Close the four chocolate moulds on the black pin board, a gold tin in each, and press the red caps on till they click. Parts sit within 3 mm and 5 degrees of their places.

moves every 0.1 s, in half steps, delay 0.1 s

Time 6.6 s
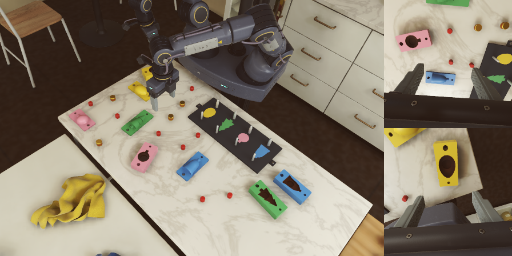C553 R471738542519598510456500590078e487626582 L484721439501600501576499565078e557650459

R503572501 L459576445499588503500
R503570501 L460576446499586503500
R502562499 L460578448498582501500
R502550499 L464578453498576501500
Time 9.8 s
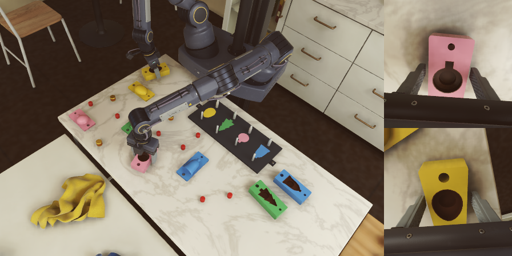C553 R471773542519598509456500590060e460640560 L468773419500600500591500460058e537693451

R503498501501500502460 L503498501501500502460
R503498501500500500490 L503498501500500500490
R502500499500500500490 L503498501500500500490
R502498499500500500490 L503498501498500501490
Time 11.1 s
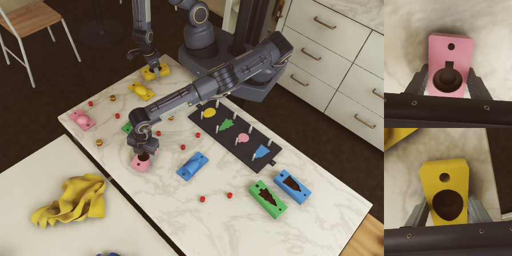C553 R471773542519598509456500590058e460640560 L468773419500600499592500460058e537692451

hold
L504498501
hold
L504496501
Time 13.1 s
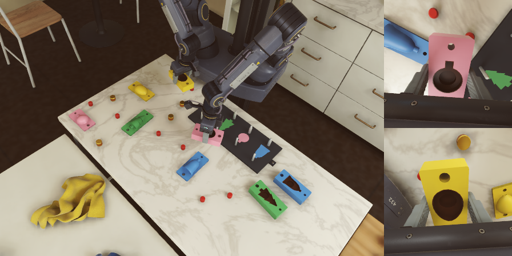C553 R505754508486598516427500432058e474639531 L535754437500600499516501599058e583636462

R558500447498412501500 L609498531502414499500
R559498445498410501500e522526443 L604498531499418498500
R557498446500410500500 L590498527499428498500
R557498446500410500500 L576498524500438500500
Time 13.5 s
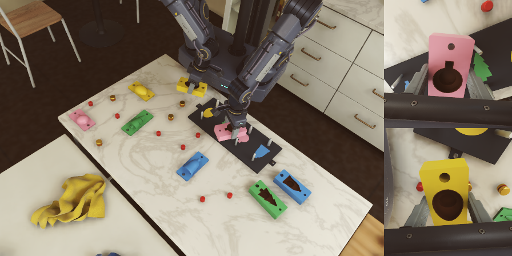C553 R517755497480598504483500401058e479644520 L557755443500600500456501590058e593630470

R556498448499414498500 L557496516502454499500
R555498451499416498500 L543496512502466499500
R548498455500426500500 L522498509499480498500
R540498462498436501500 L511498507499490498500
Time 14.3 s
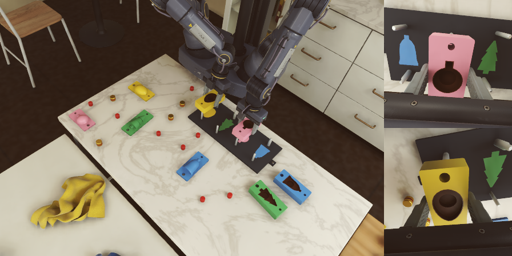C553 R534755480485598486569500427058e484651510 L569755446501600501429500570058e597628473

R503496501498496501500
hold
R499498503500500500500
R499498503
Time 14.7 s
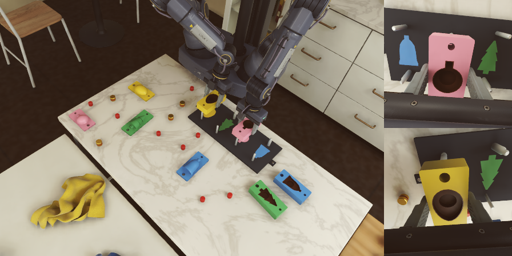C553 R535755480485598485571500429058e484651510 L569755446501600500429500571058e597628473

hold
hold
R499498504 L499496504
R498498505 L498496505
hold
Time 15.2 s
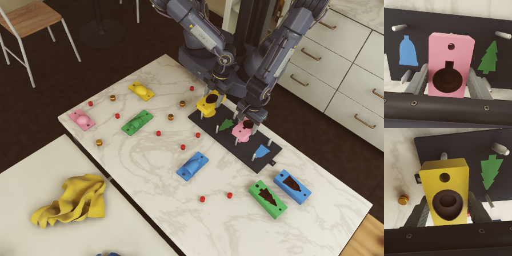C553 R535755480485598486570500429058e484651510 L569754446501600501429500571058e598628474

hold
hold
R501508502e495512493 L498508501499500503500
R499518504e498516488 L496518501
R499524503 L499524503
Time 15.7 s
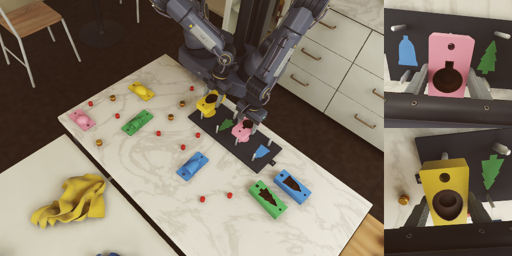C553 R534756480485598486570500429058e484652508 L569756446500600500429500571058e596629472

R501524502 L499524503
R501532502 L501532502
R501536502 L501538502
R499540503 L501540502
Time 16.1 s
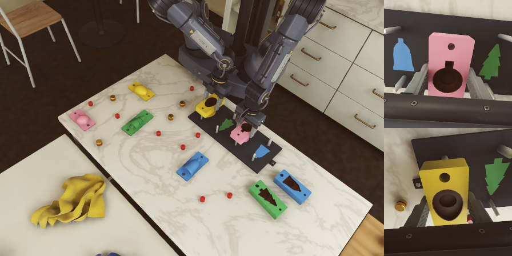C553 R534762480485598486570500429058e485656505 L568762446500600500429500571058e591633466

R499536504 L499536503
R501528504 L499526503
R501518502498498501512 L501518502498498501512
R500508500 L501508502
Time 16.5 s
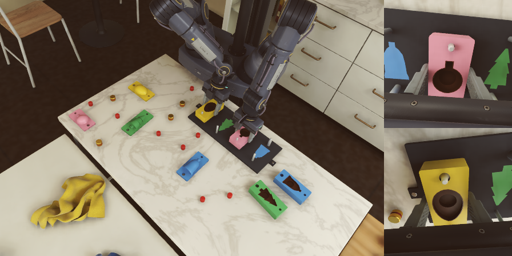C553 R534770480485598486571500429058e487659501 L568770446500600500429500571058e585636462

hold
R501500504
hold
R499500503
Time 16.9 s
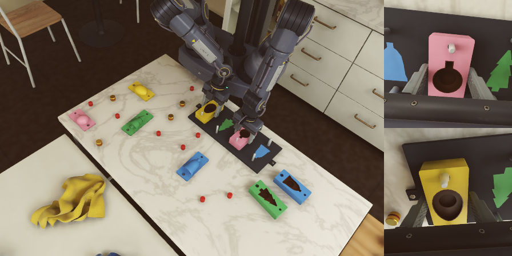C553 R535770480485598485571500430070e488660501 L568770446500600500429500570070e585637461

hold
hold
hold
R501488502
R499472503
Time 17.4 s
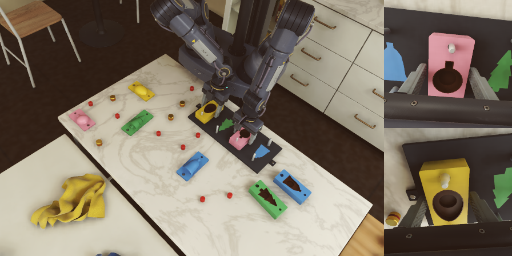C553 R534770480485598485571500430070e487659501 L568770446500600500429500570070e585637461

R495448504500502500500 L499488504
R489430504500504500472 L499472504
R469438507501512497500e457468547 L497448503
R443460512503520497500 L493430505500500500472
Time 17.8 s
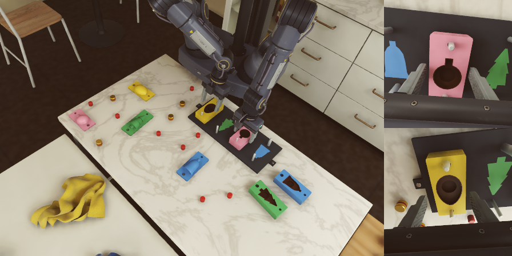C553 R532758480485598486568500427067e483652509 L568765446500600499429500570070e589633465

R409484518503532497500 L474438509
R387494521504538494500 L453460517
R374498522504542494500 L423484528
R370500521504544494500 L398494536
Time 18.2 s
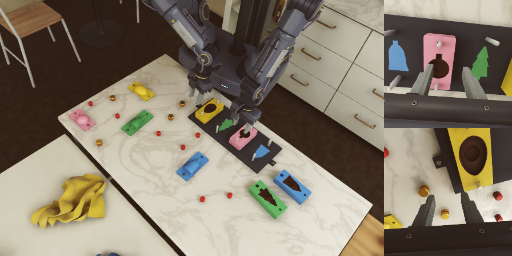C553 R510756484486599492548500412042e469649523 L559756449500600499428500570042e590629472

R368500522502546495500 L381498542500502500500
R366498523502548493500e446498585 L376498544
R368498524502546493500e452502581 L374500545
R370500523502544493500e462504573 L376500544
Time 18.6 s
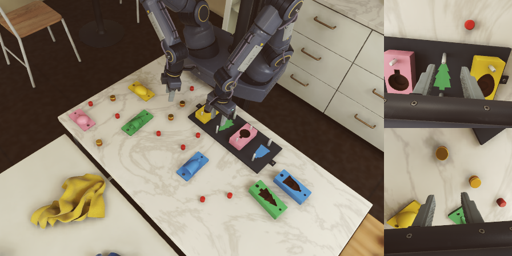C553 R483756488490599498517500401042e458648540 L534756457500600499429501570042e573632475

R370498521500546494500e470504566 L376498544
R373498520500546494500e473508556 L379498543
R374498522500544494500e474512547 L386498539
R372500522498544494500e476516540 L395500538
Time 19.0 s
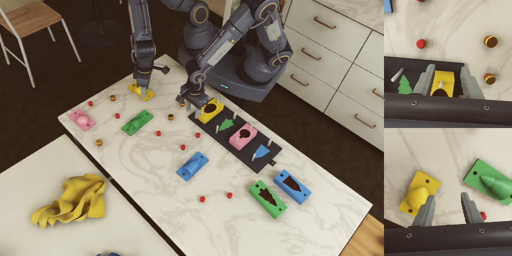C553 R456756492495600501485500401042e452649553 L509756466500600499429501570042e557637479

R380498520499542496500e476520534 L413500531
R393498517499538496500 L432504524
R414498514499530496500 L456514514
R432502512499524498500 L474524509
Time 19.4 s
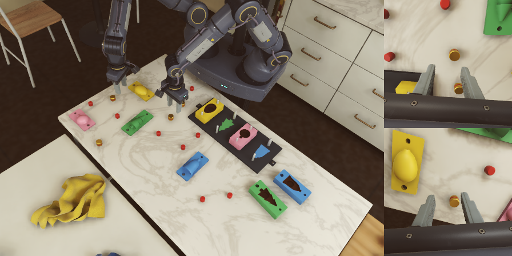C553 R433756496499600501458500409042e447653559 L493758471500600499429501570042e547642482

R456514507499516498500 L489524506
R472524504498512501500 L497518503
R488526502498506501500 L503510501
R496518501
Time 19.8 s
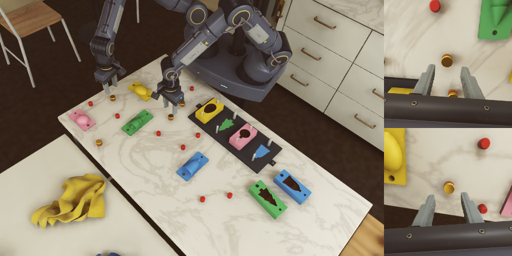C553 R425761497500600500450500413042e445657559 L491762472500600499429500570042e544645482

hold
hold
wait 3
R504498499 L504498499
R505498496
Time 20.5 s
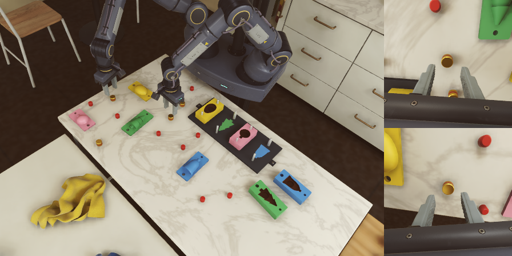C553 R425762497500600500450500413042e444657559 L492762472500600499429500570042e544645482

L504498499
hold
hold
R503508501 L504510501
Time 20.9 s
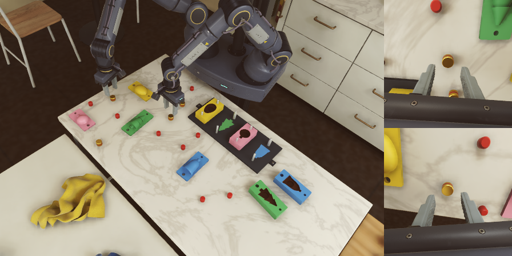C553 R426762497500600500450500413042e444658558 L492762472500600499429500570042e544645482

R503520503 L504522501
R503532503 L504534501502500499500
R503536501 L502538499
R502532499 L502532499
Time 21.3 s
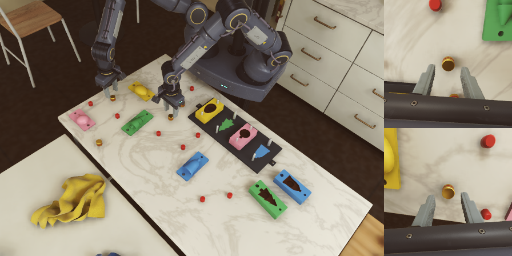C553 R426768497500600500450500413042e443661557 L492768471500600500429500571042e541648481

R503522501500500500460 L503522501500500500460
R504512501500500500460 L503512501500500500460
R503504501500500500460 L503506501500500500460
hold
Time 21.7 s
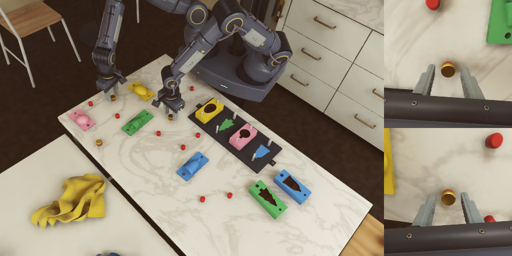C553 R426771497500600500450500413028e442663555 L492771471500600500429500571042e539650480

R503498501500502500472
L503498501500500500471
hold
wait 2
R508486499 L504488499
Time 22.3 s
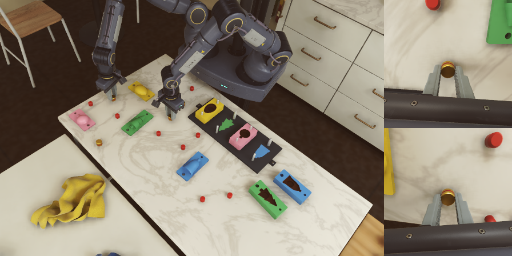C553 R426771497500600500449500414022e442663555 L492771472500600500429500571022e539650480

R518472498 L510470499
R542444493 L527440492
R569424490 L550422486
R597424486 L584428474
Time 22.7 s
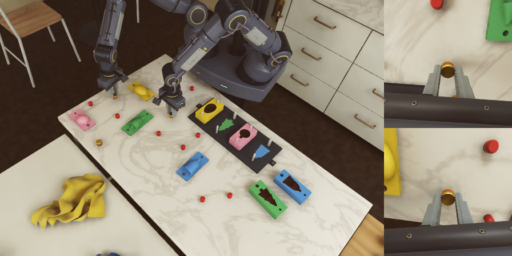C553 R431764496500600500449500414022e447655557 L495763470500600500429500571022e547643480

R618446485 L609452467500500500500
R631472481e531470480 L626476459
R632490483e525482468 L632492459
R634498482e524486455 L636498458
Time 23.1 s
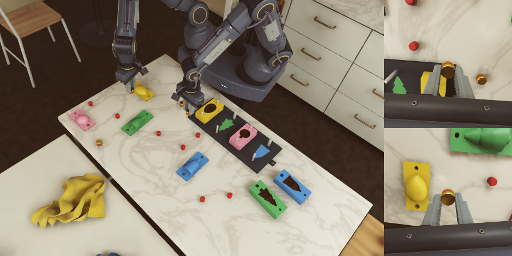C553 R455755493500600500449500414022e454647553 L517755463500600500429499571022e566633477

R634498482e526488448 L635498460
R634500482e528494441 L633500461
R634500482e532496435 L631500462
R634498482e539498431 L621498463
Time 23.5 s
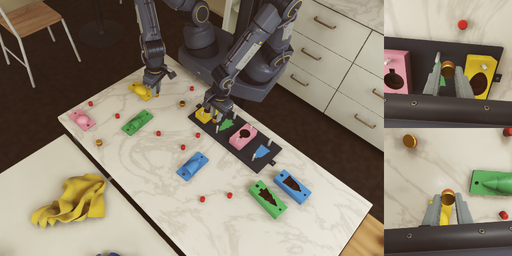C553 R482754489500600500449500414022e460645542 L545755455500600501429499571022e584629474

R632498483e544500427 L607498466
R630498483e550504425 L586500473
R628500484 L565500481
R620500485 L543500489
